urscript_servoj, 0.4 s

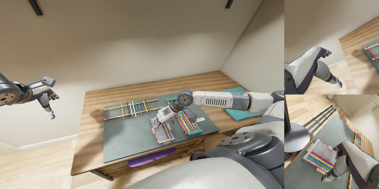R joints 20 82 -46 125 92 -51 -48, 341 -280 863, -2 -10 -99, 17 98 -11, 70, tips 15 -12 123, 15 101 125, 6 44 74, -10 40 66, -21 39 59. L joints 89 55 -80 118 61 -82 64, 546 201 1069, 0 0 -100, -100 0 0, 96, tips 15 12 123, 21 -106 124, 4 -106 125, -13 -107 122, -28 -104 102. Torso joints 716. Base. Camera 123 -34 1430, 64 -30 -71, -42 -91 0
servoj([0.3550, 1.4278, -0.8060, 2.1882, 1.5998, -0.8911, -0.8418]) # right
rq_move(70) # right
set_thumb([0.015, -0.012, 0.123]) # right
set_index([0.015, 0.101, 0.125]) # right
set_middle([0.006, 0.044, 0.074]) # right
set_ring([-0.010, 0.040, 0.066]) # right
set_little([-0.021, 0.039, 0.059]) # right
servoj([1.5464, 0.9514, -1.3888, 2.0606, 1.0582, -1.4265, 1.1125]) # left
rq_move(0) # left
set_thumb([0.015, 0.012, 0.123]) # left
set_index([0.021, -0.106, 0.124]) # left
set_middle([0.004, -0.106, 0.125]) # left
set_ring([-0.013, -0.107, 0.122]) # left
set_little([-0.028, -0.104, 0.102]) # left
set_torso([0.716])
set_base([0.000, 0.000, 0.0000])

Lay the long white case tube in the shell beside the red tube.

servoj([0.4689, 1.2617, -0.7958, 2.0926, 1.5540, -1.0265, -0.7746]) # right
rq_move(132) # right
set_thumb([0.015, 0.007, 0.124]) # right
set_index([0.015, 0.090, 0.125]) # right
set_little([-0.021, 0.040, 0.059]) # right
servoj([1.5450, 0.9507, -1.3896, 2.0584, 1.0573, -1.4248, 1.1116]) # left
set_base([0.000, 0.000, -0.0001])
